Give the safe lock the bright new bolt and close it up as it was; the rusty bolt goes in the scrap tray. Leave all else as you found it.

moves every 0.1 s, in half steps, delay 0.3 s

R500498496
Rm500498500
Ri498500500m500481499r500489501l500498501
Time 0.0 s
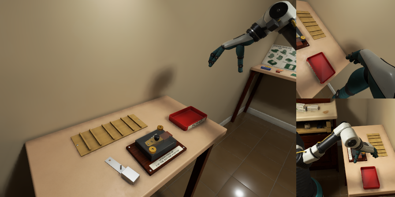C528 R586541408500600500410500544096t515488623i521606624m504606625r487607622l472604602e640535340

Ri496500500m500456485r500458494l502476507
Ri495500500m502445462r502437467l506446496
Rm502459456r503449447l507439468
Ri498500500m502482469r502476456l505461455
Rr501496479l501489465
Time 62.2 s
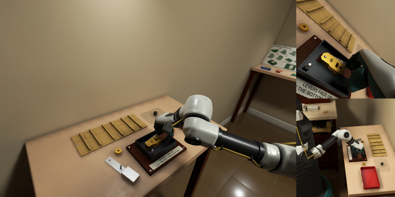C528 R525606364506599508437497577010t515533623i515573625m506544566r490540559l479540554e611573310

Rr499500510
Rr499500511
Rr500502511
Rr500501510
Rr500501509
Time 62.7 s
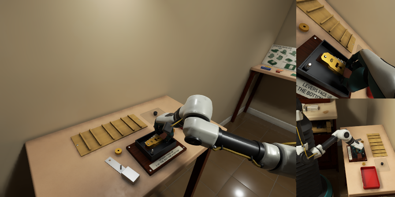C528 R525606364506599508437497577010t515533623i515573625m506544563r490540565l478540552e611573310

Rr500499507
Rr500499506
hold
hold
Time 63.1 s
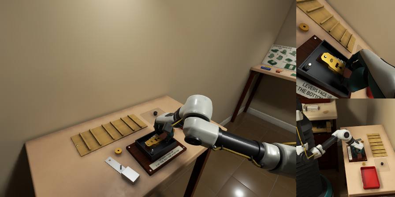C528 R525606364506599508437497577010t515533623i515573625m506544563r490541578l479540552e611573310

Rr500498505
Rr500499506
Rr500499506
Rr500500506
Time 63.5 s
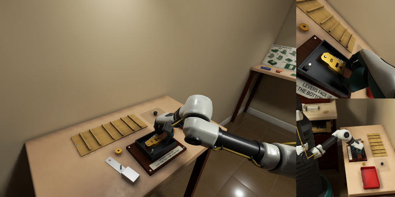C528 R525606364506599508437497577010t515533623i515573625m506544563r490539584l479540552e611573310

Rr500500506
Rr500500506
Rr500501506
hold
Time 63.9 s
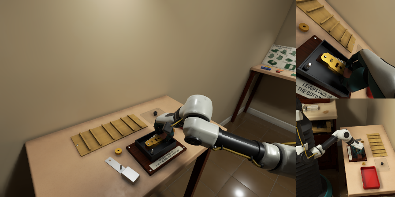C528 R525606364506599508437497577010t515533623i515573625m506544563r490538592l479540552e611573310

hold
Rr500502506
hold
Rr499502506
Rr499502506
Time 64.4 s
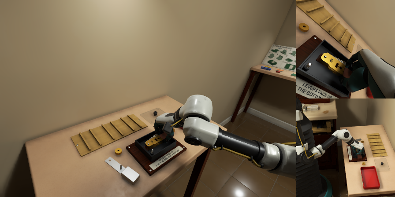C528 R525606364506599508437497577010t515533623i515573625m506544563r490539598l479540552e611573310

Rr499502506
Rr499503506
hold
hold
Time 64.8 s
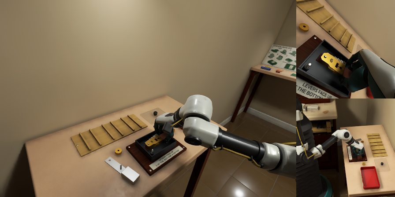C528 R525606364506599508437497577010t515533623i515573625m506544563r489542607l479540552e611573310

hold
Rr500503505
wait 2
Rr501502502
Rr501503502
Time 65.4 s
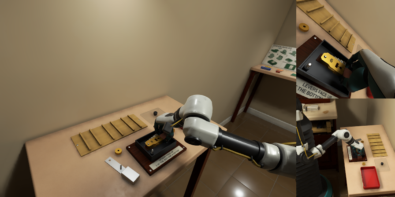C528 R525606364506599508437497577010t515533623i515573625m506544563r488546615l479540552e611573310

Rr501505503
hold
hold
hold
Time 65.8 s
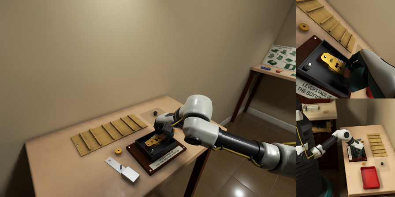C528 R525606364506599508436497577010t515533623i516573625m506544563r490547616l479540552e610573310

R497494498501500498500
hold
R497490498503500499500
R497486498504500498500
R497482498
R497482498
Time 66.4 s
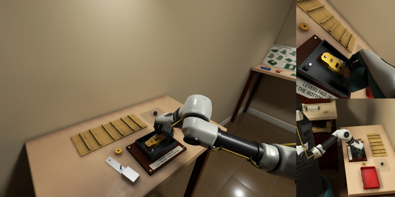C528 R525605364507599509436498577010t515533623i516573625m506544563r490547616l479540552e610573310

hold
R498490499
hold
hold
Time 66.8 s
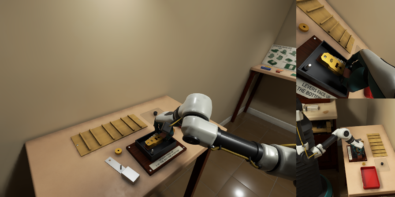C528 R525604364508599510436497577010t515533623i516573625m506544563r490547616l479540552e609574309

hold
R498486499
R499480497
R499474497499500502500
R499472497
R498466499499502502500
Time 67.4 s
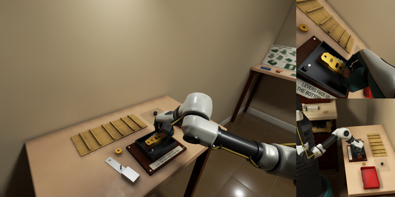C528 R525603364508599510436497577010t515533623i516573625m506544563r490547616l479540552e609573310

R493460500
R480452509501500503500
R465454520
R444462535
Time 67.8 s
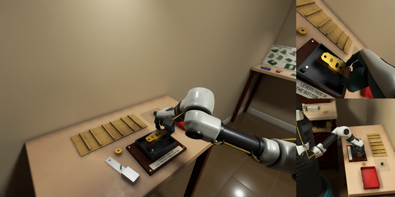C528 R525598364507599510437497578010t515533623i516573625m506544563r490547616l479540552e609571314

R429476547
R416490556
R415500557
R423516553
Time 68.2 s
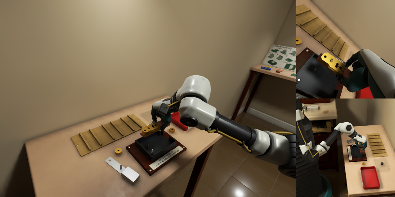C528 R517591370507599510437497577010t515533623i516573625m506544563r490547616l479540552e596572317

R437530542
R462544525
R481546511
R496542502
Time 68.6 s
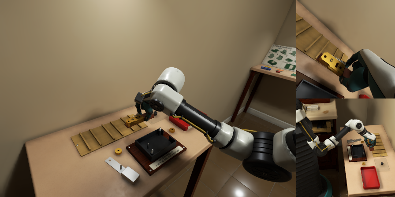C528 R502593380507599509437498577010t515533623i516573625m506544563r490547616l479540552e577572317

R501530498
R502522497
R500512496
R500504496
